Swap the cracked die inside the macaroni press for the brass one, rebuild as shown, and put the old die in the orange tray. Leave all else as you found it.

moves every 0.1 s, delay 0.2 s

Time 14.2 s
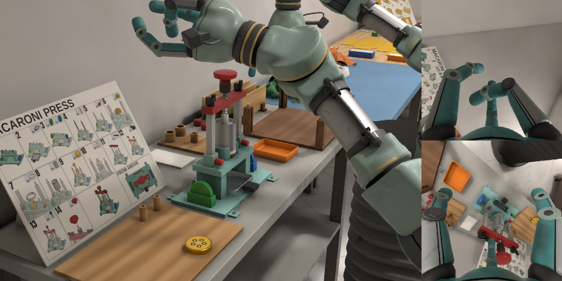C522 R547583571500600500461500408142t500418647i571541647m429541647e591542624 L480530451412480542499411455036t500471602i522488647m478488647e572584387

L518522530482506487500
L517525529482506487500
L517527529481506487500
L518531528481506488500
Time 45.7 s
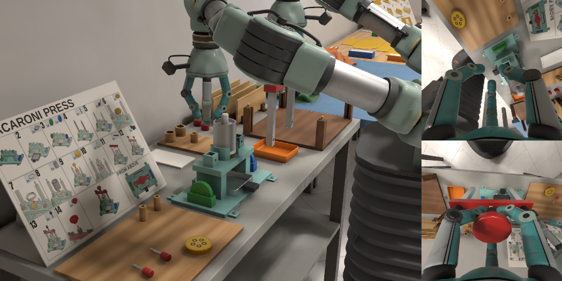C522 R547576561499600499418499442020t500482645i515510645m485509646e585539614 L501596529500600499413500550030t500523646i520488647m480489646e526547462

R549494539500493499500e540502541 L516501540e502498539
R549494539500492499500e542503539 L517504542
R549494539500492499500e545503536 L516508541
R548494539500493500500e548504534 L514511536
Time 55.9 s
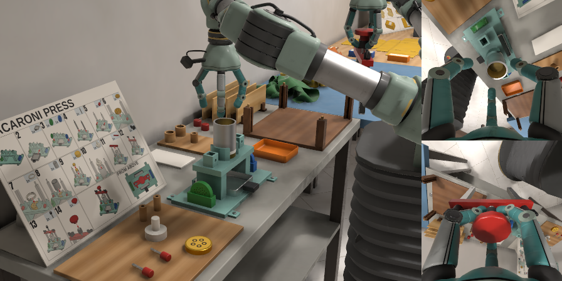C522 R606574611500600500440500420020t500481646i516509645m485509645e650548654 L509600555500600499414500551076t500546647i540477647m460477646e527547486

L504526504
L502522500e496512502
L501520498e496512501
L501515498
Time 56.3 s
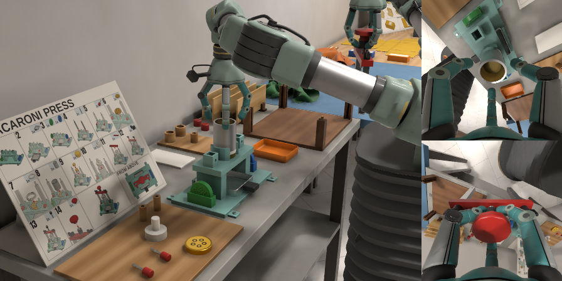C522 R606574611500600500440500420020t500481646i516509645m485509645e650548654 L511610559500600500414500551076t500546647i540477647m460477646e526553489

L501508498
hold
hold
hold
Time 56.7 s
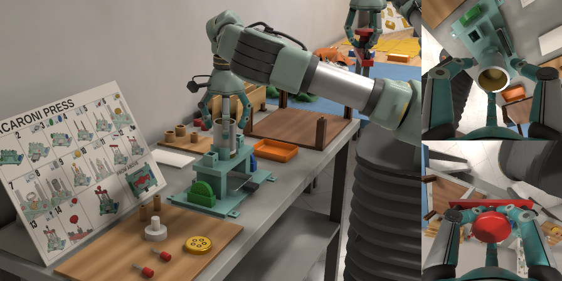C522 R606574611500600500440500420020t500481646i516509645m485509645e650548654 L511615558500600500414500551076t500546647i540477647m460477646e525556489

Lt500495500i496503500m504502500
hold
Lt500495500i495502500m504502500
Lt500495500i495502500m504502500
Lt500495500i495502500m504502500
Lt500495500i495503500m504502500
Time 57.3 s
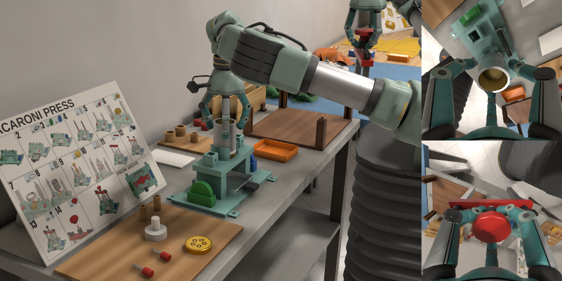C522 R606574611500600500440500420020t500481646i516509645m485509645e650548654 L511615558500600500414500551067t500541647i536479647m463479646e525556489

Lt500495500i495503500m504503500
Lt500500499i495503500m504503500
Lt500501500i495503500m504503500
Li499501500m501500500
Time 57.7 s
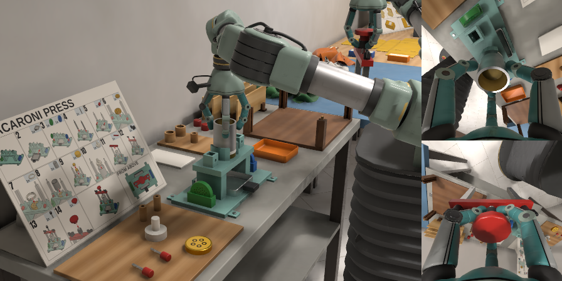C522 R606574611500600500440500420020t500481646i516509645m485509645e650548654 L511615558500600500414500550057t500536647i531482647m468481646e525556489

Lt500490498i490506496m510505497
Lt500481495i479512491m520511492
Lt500476492i472516486m527516487
hold
L501494499
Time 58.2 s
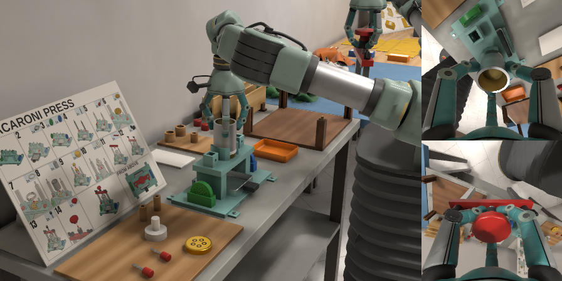C522 R606574611500600500440500420020t500481646i516509645m485509645e650548654 L511615558500600500414500550051t500534646i527484646m471483646e525556489

L501486499
L501479499
L501475498
L501473498
L501473498
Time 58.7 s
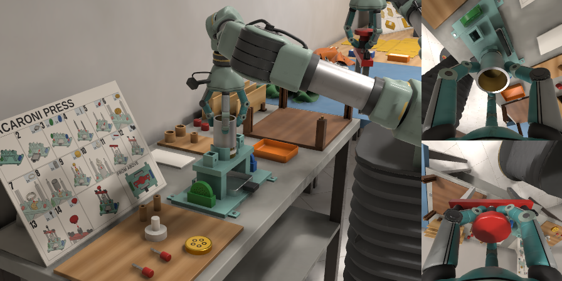C522 R606574611500600500440500420020t500481646i516509645m485509645e650548654 L511612559500600500414500550050t500534646i527484646m471483646e526554489

L499474495
L495477490
L490482483
L486489476
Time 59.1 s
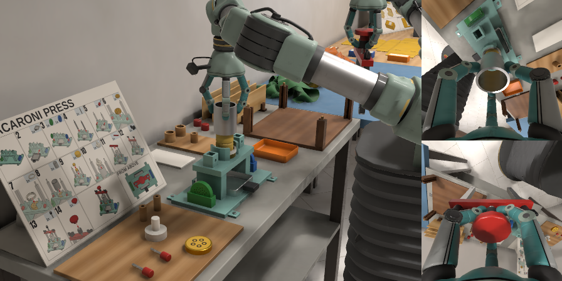C522 R606574611500600500440500420020t500481646i516509645m485509645e650548654 L511603558500600500414500551050t500534646i527484646m471483646e527549489

L482497470
L479504465
L478509464
L478513465e493513476
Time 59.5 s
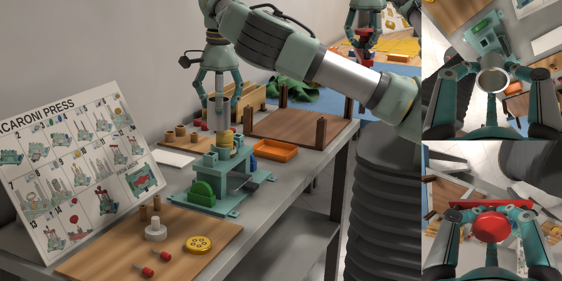C522 R606574611500600500440500420020t500481646i516509645m485509645e650548654 L506599551500600500414500550050t500534646i527484646m471483646e527548483

L479515467e494514477
L481517468e494515479
L483517471
L484516473
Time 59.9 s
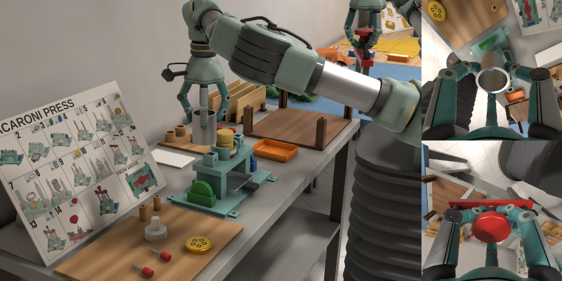C522 R606574611500600500440500420020t500481646i516509645m485509645e650548654 L497604539500600500414500551050t500534646i527484646m471483646e524552473

L485517476
L486518477
L487520479
L488521479
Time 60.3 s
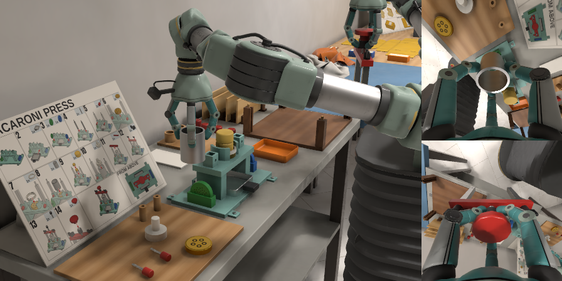C522 R606574611500600500440500420020t500481646i516509645m485509645e650548654 L491611529500600500414500551050t500534646i527484646m471483646e522558466

L490522481
L490523482
L491525484i474514487m527515488
L492528485
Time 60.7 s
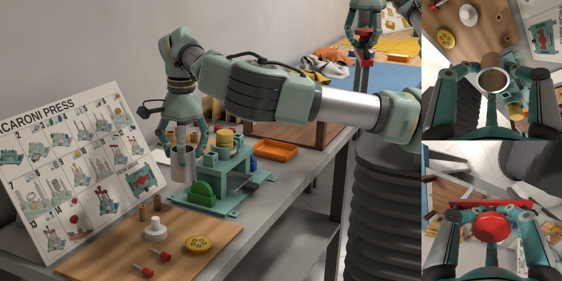C522 R606574611500600500440500420020t500481646i516509645m485509645e650548654 L486620522500600500414500550050t500534646i527484646m471483646e521564460

L493532487
L495536490
L497533493
L499524496
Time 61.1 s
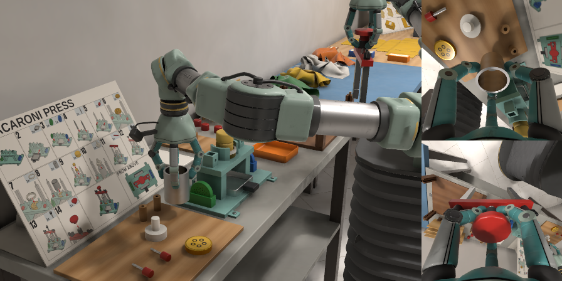C522 R606574611500600500440500420020t500481646i516509645m485509645e650548654 L483631517500600500414500551050t500534646i527484646m471483646e520572457

L501512498
hold
hold
hold
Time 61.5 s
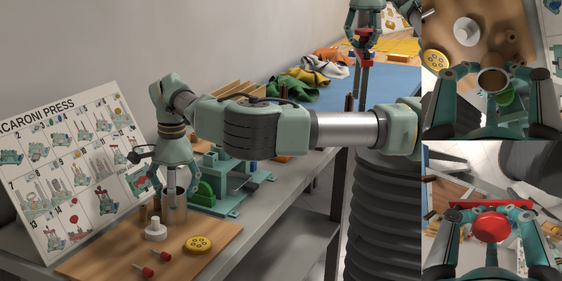C522 R606574611500600500440500420020t500481646i516509645m485509645e650548654 L481642516500600500414500550050t500534646i527484646m471483646e520579456

hold
L501499499t500489497i486508495m514508495
Lt500501500i499500500m501500500
Lt500502500i501499500m499499500
Lt500503500i502499500m498499500
Lt500503500i503499500m497499500
Lt500506500i507496500m495497500
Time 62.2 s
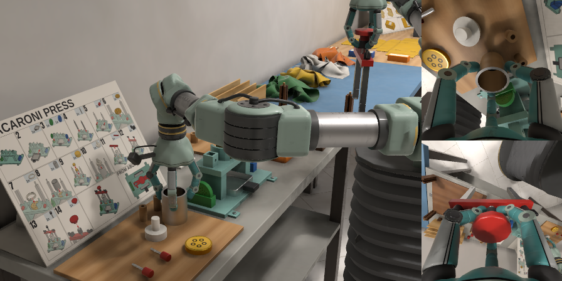C522 R606574611500600500440500420020t500481646i516509645m485509645e650548654 L482641516500600500414500550054t500536647i529483647m469482646e520579456

L501499499t500504500m496498500
Li505498500
hold
hold
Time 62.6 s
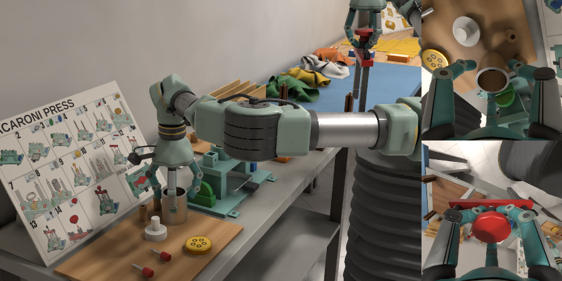C522 R606574611500600500440500420020t500481646i516509645m485509645e650548654 L482642516500600500414500551065t500541646i535479647m465479646e520579456

L501491499
L501477499e500485504
Rt501535477m539473457 L502466500
L504464503
L508469506
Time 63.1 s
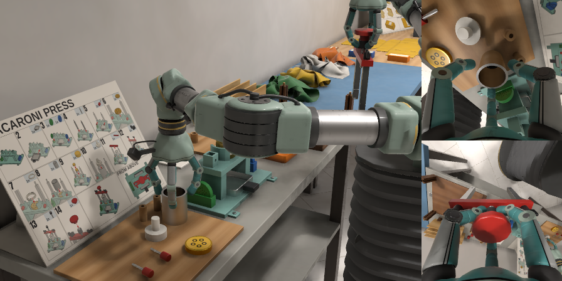C522 R606574611500600500440500420020t500481646i516509645m485509645e650548654 L482637516500600500414500551066t500541646i536480647m465479646e520577456

L511473510
L514477513
L516479517
L518480519
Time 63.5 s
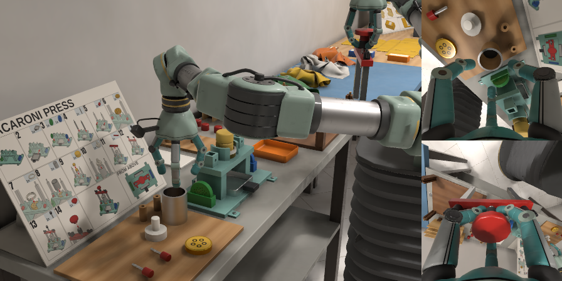C522 R606574611500600500440500420020t500481646i515509645m484508645e650548654 L484626519500600500414500551066t500541646i536480647m465479646e521569457

L521481522
L522483523
L523485524
L522486523
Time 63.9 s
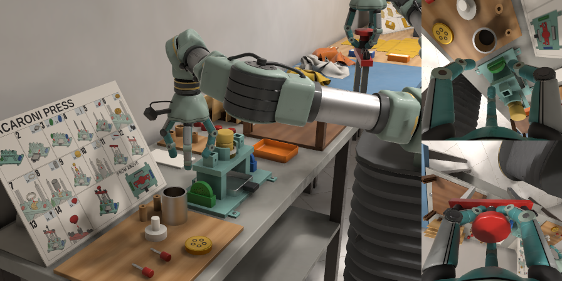C522 R606574611500600500440500420020t500481646i515509645m484508645e650548654 L491620526500600500414500551066t500541646i536480647m465479646e521564461

L523487524
L524487526
L528488529e504487527
L532489533e506485530
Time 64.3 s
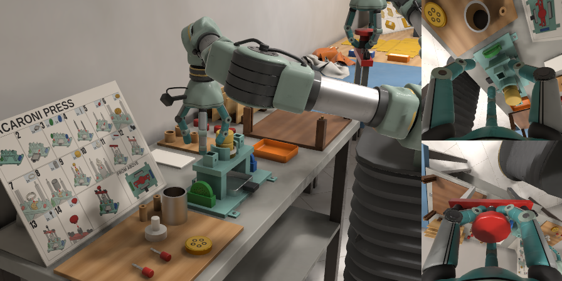C522 R606574611500600500440500420020t500481646i515509645m484508645e650548654 L499615536500600500414500550066t500541646i536480647m465479646e522559467

L535490537
L533493535
L528497529
L519500519
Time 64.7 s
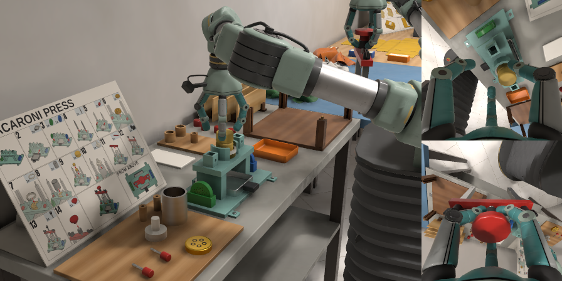C522 R606574611500600500440500420020t500481646i515509645m484508645e650548654 L510611549500600500414500551066t500541646i536480647m465479646e524554477

hold
hold
L501499498
hold
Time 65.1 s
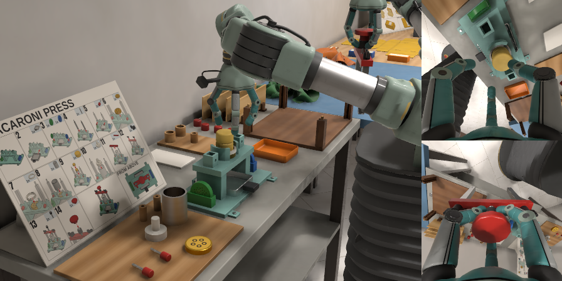C522 R606574611500600500440500420020t500481646i515509645m484508645e650548654 L516612556500600500414500550066t500541646i536480647m465479646e525552485

L501499499
hold
hold
L500499499
hold
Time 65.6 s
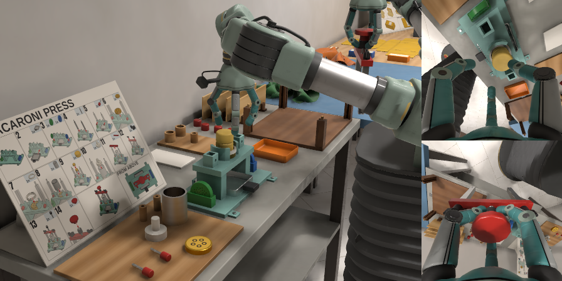C522 R606574611500600500440500420020t500481646i515509645m484508645e650548654 L516612556500600500414500550066t500541646i536480647m465479646e525552485

hold
hold
Lt500511500i494503500m504503501
Li497502501m503502501
Lt500511500i497502501m503502501
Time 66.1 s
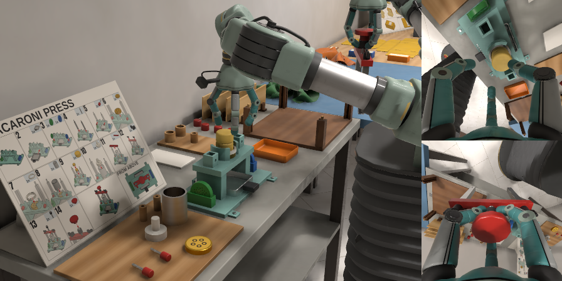C522 R606574611500600500440500420020t500481646i515509645m484508645e650548654 L516612556500600500414500551066t500541647i536480647m465479646e525552485

Lt500511499i497502501m503502501
Lt500510499i497502501m503502501
Lt500508500i497502501m503502501
Li497502501m503502501
